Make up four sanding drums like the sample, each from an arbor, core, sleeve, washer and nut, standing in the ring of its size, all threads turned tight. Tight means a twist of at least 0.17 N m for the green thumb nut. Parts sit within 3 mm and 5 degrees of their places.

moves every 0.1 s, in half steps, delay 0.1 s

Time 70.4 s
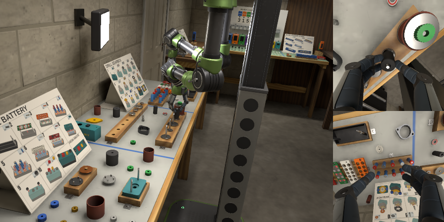C521 R519610714499600500470500405060t500461645i512538647m488538647e579574644 L527642623497600499592503539023t500521645i512481646m488481646e548574538

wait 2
L503500497t500491497i500507498m500508497
Lt500497499i500502499m500503499
Lt500501500i500499500m500499500
Lt500502500i500498500m500498500
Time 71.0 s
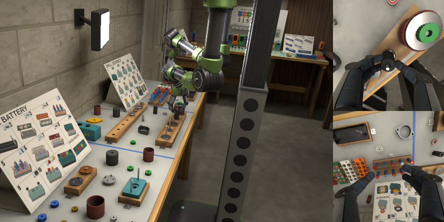C521 R519610714499600500470500405060t500461645i512538647m488538647e579574644 L527642622497600499592503539024t500522645i512480646m488481646e548574538

Lt500503500i500497500m500497500
Lt500504500i500496500m500496500
L502498499t500504500i500495500m500494500
Li500497500m500496500
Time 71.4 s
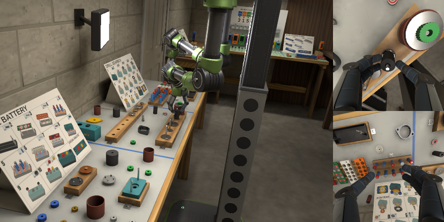C521 R519610714499600500470500405060t500461645i512538647m488538647e579574644 L527642622497600499592503539031t500525645i512476646m488477647e548574538

hold
hold
L502474499
L498448501i500499500
L486424517500498500500t500496499i500502500m500503499
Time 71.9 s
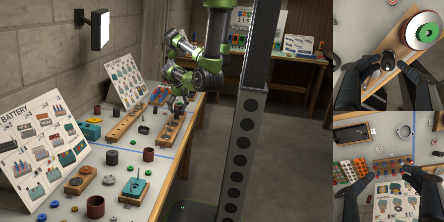C521 R519610714499600500470500405060t500461645i512538647m488538647e579574644 L527641622497600499592503539036t500527645i512474646m488474647e548574538

L468418536500494500500t500498500i500501500m500501500
L443432566500490500500t500496499i500503499m500503499
L423454588500488497500t500501500i500499500m500499500
L408476604500488497500i500500501m500500501
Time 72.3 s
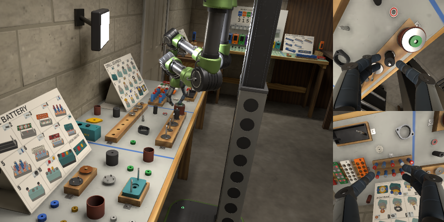C521 R519610714499600500470500405060t500461645i512538647m488538647e579574644 L523631627497600500591503541032t500525645i512475646m488476646e546574542

L402490609500486497500m500499501
L405498607502486499500
L412504597502486499500t500500501
L429512580502488499500
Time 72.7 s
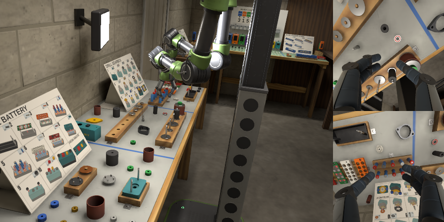C521 R518610714500600500470500405060t500461645i512538647m488538647e579574644 L509628643499600499588501547034t500526645i512475647m488475647e536572560

L448518559502488499500
L469516535
L485510516501494502500
hold
